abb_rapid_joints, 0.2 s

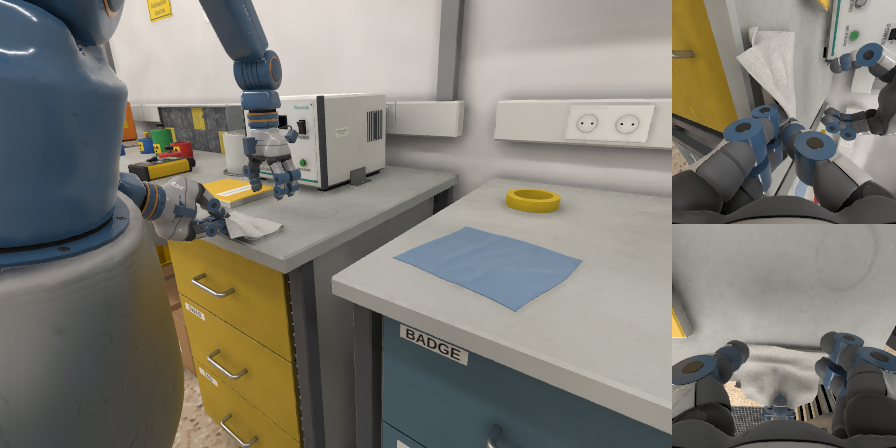R joints -15 60 -38 85 20 41 114, 543 -238 954, 0 0 -100, -71 -71 0, 66, tips 0 -45 116, 15 43 117, -15 43 117. L joints 16 86 33 116 -9 -52 111, 452 -145 920, 62 -63 -47, 33 -33 88, 0, tips 0 5 117, 16 -9 120, -17 -9 120. Torso joints 298. Camera -198 -318 1135, 93 -7 -35, -9 -100 -4
T_ROB_R: MoveAbsJ [-15.0,60.2,-38.3,85.0,19.7,40.7,114.4], vmax, fine, tool0;
T_ROB_R: g_MoveTo 65.7;
T_ROB_R: Set_thumb [0.0,-45.0,116.0];
T_ROB_R: Set_index [15.2,43.0,117.1];
T_ROB_R: Set_middle [-15.4,43.5,117.0];
T_ROB_L: MoveAbsJ [16.4,86.3,32.8,116.3,-8.9,-52.4,110.8], vmax, fine, tool0;
T_ROB_L: g_MoveTo 0.0;
T_ROB_L: Set_thumb [0.0,5.0,116.6];
T_ROB_L: Set_index [16.3,-9.4,120.2];
T_ROB_L: Set_middle [-16.9,-8.6,119.9];
Set_torso [298.1];

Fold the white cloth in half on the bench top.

T_ROB_R: MoveAbsJ [-15.1,60.2,-38.3,85.0,19.7,40.7,114.5], vmax, fine, tool0;
T_ROB_R: g_MoveTo 65.9;
T_ROB_R: Set_thumb [0.0,-45.2,115.7];
T_ROB_R: Set_index [15.2,43.3,116.9];
T_ROB_R: Set_middle [-15.4,43.2,116.9];
T_ROB_L: MoveAbsJ [13.0,82.6,33.5,116.1,0.4,-49.4,109.2], vmax, fine, tool0;
T_ROB_L: Set_thumb [0.0,-3.1,112.0];
T_ROB_L: Set_index [15.7,-3.5,117.9];
T_ROB_L: Set_middle [-15.1,-3.1,117.7];
